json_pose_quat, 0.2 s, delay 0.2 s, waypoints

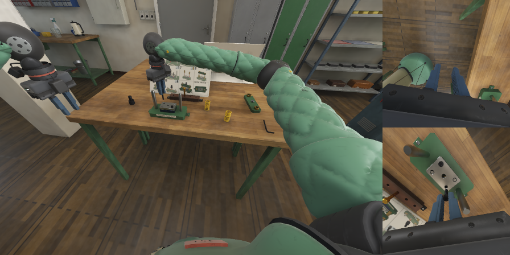R 778 2 986, 0 0 -100, -65 76 0, 12. L 623 340 1031, 0 0 -100, 86 -50 0, 26. Camera 143 -14 1310, 71 -16 -69, -21 -98 0
{"right": {"position": [0.778, 0.002, 0.986], "rotation": [0.000, -0.345, 0.939, -0.001], "gripper": 0.012}, "left": {"position": [0.623, 0.340, 1.031], "rotation": [0.000, -0.867, -0.499, 0.001], "gripper": 0.026}}

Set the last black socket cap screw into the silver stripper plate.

{"right": {"position": [0.778, 0.002, 0.966], "rotation": [0.000, -0.341, 0.940, -0.001], "gripper": 0.000}, "left": {"rotation": [0.002, -0.867, -0.499, 0.001]}}
